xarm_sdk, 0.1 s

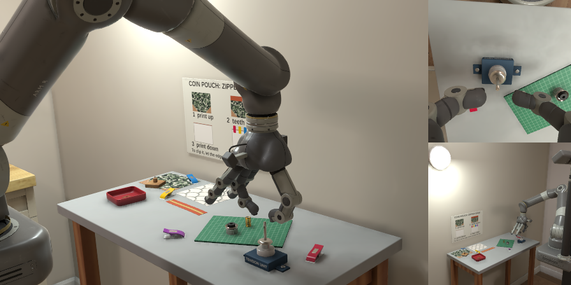R 538 -201 99, 1 3 -100, 0 100 3, 33, tips 0 -29 158, 30 125 157, 0 27 160, -30 121 161. Base. Camera -153 -856 476, 64 73 -23, 74 -67 -6
arm.set_servo_cartesian([538.4, -200.7, 98.8, 178.3, 0.3, 179.7])
arm.set_gripper_position(183)
arm.move_thumb(0.0, -29.4, 157.5)
arm.move_index(30.3, 124.6, 157.0)
arm.move_middle(0.0, 26.6, 160.0)
arm.move_ring(-30.3, 120.7, 160.5)
base.move(0.0, 0.0, 0.0)

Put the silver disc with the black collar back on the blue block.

arm.set_servo_cartesian([543.7, -185.1, 110.6, 178.3, 0.1, 179.8])
arm.move_thumb(0.0, -30.0, 157.6)
arm.move_index(30.3, 125.7, 156.2)
arm.move_middle(0.0, 26.7, 160.0)
arm.move_ring(-30.3, 124.3, 157.0)
base.move(-0.2, 0.0, 0.0)
